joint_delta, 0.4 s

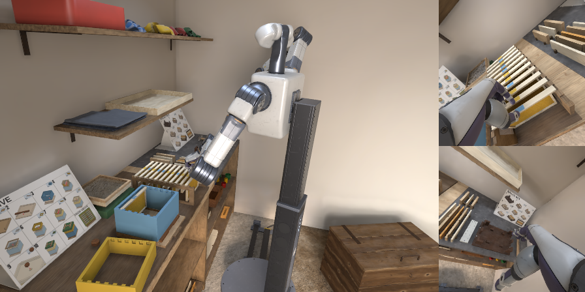R joints 1 140 -38 123 -28 7 155, 412 -470 462, 0 0 -100, 100 0 0, 96, tips 15 -12 123, 21 106 124, 4 106 125, -13 107 122, -28 104 102. L joints 18 31 -62 114 -6 -88 79, 422 110 157, 0 0 -100, -97 -26 0, 7, tips 15 -31 124, 16 -62 125, 6 -43 74, -10 -41 66, -21 -39 60. Torso joints 927. Base. Camera -354 1207 835, 46 -81 -36, -86 -51 5

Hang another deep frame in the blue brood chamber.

L495499499489495513504501t500500500i500500500m500500501l500500500
